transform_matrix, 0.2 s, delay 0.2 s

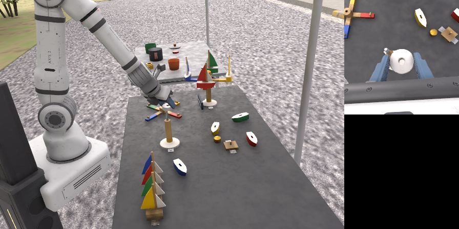R 401 -223 224, 62 -2 -79, -2 -100 1, 46. Base. Camera -477 -873 737, 72 52 -46, 55 -83 -9
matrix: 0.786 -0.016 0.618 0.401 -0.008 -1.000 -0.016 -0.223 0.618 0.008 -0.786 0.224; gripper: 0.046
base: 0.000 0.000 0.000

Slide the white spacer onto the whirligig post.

matrix: 0.787 0.008 0.617 0.407 0.003 -1.000 0.010 -0.206 0.617 -0.006 -0.787 0.221; gripper: 0.036
